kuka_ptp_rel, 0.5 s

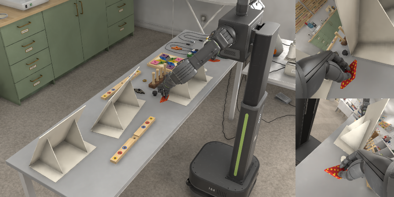R joints 46 84 -92 99 131 -39 -103, 314 -371 75, 0 0 -100, 15 99 0, 8, tips 13 28 105, 20 47 106, 6 50 106, -8 34 51, -18 34 47. L joints 43 79 -92 121 20 -24 49, 362 276 86, 0 1 -100, -85 52 0, 7, tips 12 -28 105, 20 -45 105, 5 -50 106, -9 -35 51, -18 -33 47. Torso joints 845. Base. Camera -484 1788 1249, 45 -69 -56, -84 -54 -1

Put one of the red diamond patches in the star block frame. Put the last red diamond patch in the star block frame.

R: PTP_REL {A1 5.15, A2 -5.71, A3 1.13, A4 -0.88, A5 -12.63, A6 10.13, A7 32.07}
R: GRIP(0.0)
L: PTP_REL {A1 8.60, A2 7.92, A3 2.66, A4 5.92, A5 26.56, A6 -3.05, A7 -22.89}
L: GRIP(0.0)
